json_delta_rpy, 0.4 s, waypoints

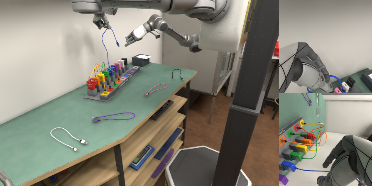R 633 0 1090, 80 16 -57, -19 98 0, 11, tips 15 31 135, 16 70 136, 7 47 80, -11 44 71. L 729 72 1194, -6 -58 -82, -100 10 0, 0, tips 19 -47 122, 20 -57 123, 7 -48 68, -11 -47 60. Base. Camera -154 916 1373, 54 -69 -48, -80 -59 -4

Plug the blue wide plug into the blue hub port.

{"right": {"position": {"x": 10.7, "y": -15.8, "z": 47.0}, "rotation": {"roll": 0.6, "pitch": -2.8, "yaw": -2.7}, "thumb": {"thumb_x": -0.1, "thumb_y": -0.2, "thumb_z": -0.3}, "index": {"index_x": 0.2, "index_y": 0.0, "index_z": 0.1}, "middle": {"middle_x": -0.1, "middle_y": 0.4, "middle_z": -0.2}, "ring": {"ring_x": 0.0, "ring_y": 0.0, "ring_z": -0.7}}, "left": {"position": {"x": 0.5, "y": -0.3, "z": 0.0}, "rotation": {"roll": -0.1, "pitch": 0.0, "yaw": 0.0}, "thumb": {"thumb_x": 4.0, "thumb_y": -31.0, "thumb_z": -19.0}, "index": {"index_x": 6.0, "index_y": 26.9, "index_z": -20.8}, "middle": {"middle_x": 0.0, "middle_y": 0.0, "middle_z": -0.1}, "ring": {"ring_x": 0.0, "ring_y": -0.1, "ring_z": 0.0}}, "base": {"forward": -0.1, "left": -0.1, "turn_left": 0.0}}
